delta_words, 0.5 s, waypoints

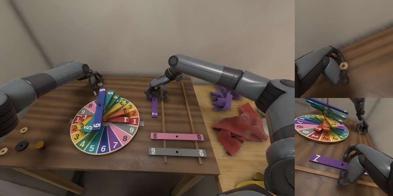R 46 505 477, -3 96 -28, -97 4 24, 23, tips 17 19 108, 26 74 109, 6 44 75, -13 41 67. L -289 523 600, 30 95 -4, 0 -4 -100, 11, tips 17 -27 107, 26 -66 108, 6 -44 69, -13 -40 60. Base. Camera 524, 0 72 69, 100 0 0

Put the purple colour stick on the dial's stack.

R right 0 close 1t500500500i499500500m500500500r500500499 L right 3 up 30 near 7 cw 1 close 11t501496499i500503500m500499498r500498498 B500500500
